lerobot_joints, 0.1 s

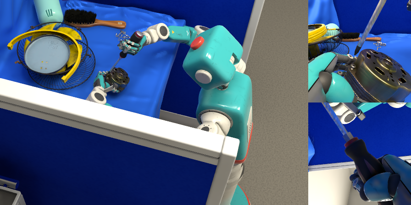R joints 58 52 -30 115 -52 21 22, 425 -79 221, 82 37 43, -36 93 -12, 0, tips 10 32 77, 14 32 80, 3 25 76, -8 31 78, -18 31 71. L joints 71 6 -34 56 91 -69 -5, 451 -58 47, -42 -67 -61, -75 64 -19, 63, tips 9 16 77, 14 -65 83, 3 -67 83, -8 -66 80, -18 -62 70. Torso joints 164. Camera 67 981 1457, 12 -57 -81, -96 -27 4
{"right_j1.pos": 58.5, "right_j2.pos": 52.1, "right_j3.pos": -30.4, "right_j4.pos": 115.0, "right_j5.pos": -52.4, "right_j6.pos": 21.3, "right_j7.pos": 22.2, "right_grip.pos": 0, "right_thumb_x.pos": 9.8, "right_thumb_y.pos": 32.3, "right_thumb_z.pos": 77.5, "right_index_x.pos": 13.9, "right_index_y.pos": 31.7, "right_index_z.pos": 79.9, "right_middle_x.pos": 3.3, "right_middle_y.pos": 25.3, "right_middle_z.pos": 76.2, "right_ring_x.pos": -7.6, "right_ring_y.pos": 31.0, "right_ring_z.pos": 77.6, "right_little_x.pos": -18.2, "right_little_y.pos": 31.4, "right_little_z.pos": 70.6, "left_j1.pos": 71.5, "left_j2.pos": 6.4, "left_j3.pos": -33.7, "left_j4.pos": 55.8, "left_j5.pos": 91.2, "left_j6.pos": -69.2, "left_j7.pos": -5.2, "left_grip.pos": 100, "left_thumb_x.pos": 8.8, "left_thumb_y.pos": 15.6, "left_thumb_z.pos": 76.9, "left_index_x.pos": 14.0, "left_index_y.pos": -65.4, "left_index_z.pos": 83.3, "left_middle_x.pos": 3.2, "left_middle_y.pos": -66.6, "left_middle_z.pos": 82.7, "left_ring_x.pos": -7.8, "left_ring_y.pos": -65.9, "left_ring_z.pos": 80.4, "left_little_x.pos": -17.8, "left_little_y.pos": -62.5, "left_little_z.pos": 70.3, "t1.pos": 163.6}

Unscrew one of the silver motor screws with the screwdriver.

{"right_j1.pos": 60.8, "right_j2.pos": 53.5, "right_j3.pos": -31.8, "right_j4.pos": 115.7, "right_j5.pos": -52.8, "right_j6.pos": 20.5, "right_j7.pos": 24.7, "right_grip.pos": 1, "right_thumb_x.pos": 15.7, "right_thumb_y.pos": 55.1, "right_thumb_z.pos": 62.4, "right_index_x.pos": 11.9, "right_index_y.pos": 13.3, "right_index_z.pos": 67.5, "right_middle_x.pos": 3.3, "right_middle_y.pos": 25.4, "right_middle_z.pos": 76.8, "right_ring_x.pos": -7.5, "right_ring_y.pos": 31.8, "right_ring_z.pos": 77.2, "right_little_x.pos": -19.0, "right_little_y.pos": 29.1, "right_little_z.pos": 69.9, "left_j1.pos": 71.1, "left_j2.pos": 6.3, "left_j3.pos": -33.7, "left_j4.pos": 56.2, "left_j5.pos": 91.1, "left_j6.pos": -68.8, "left_j7.pos": -5.1, "left_grip.pos": 89, "left_thumb_x.pos": 8.6, "left_thumb_y.pos": 11.5, "left_thumb_z.pos": 78.7, "left_index_x.pos": 13.3, "left_index_y.pos": -61.3, "left_index_z.pos": 84.3, "left_middle_x.pos": 4.1, "left_middle_y.pos": -63.8, "left_middle_z.pos": 83.0, "left_ring_x.pos": -7.8, "left_ring_y.pos": -65.7, "left_ring_z.pos": 80.5, "left_little_x.pos": -17.8, "left_little_y.pos": -62.4, "left_little_z.pos": 70.3, "t1.pos": 163.5}
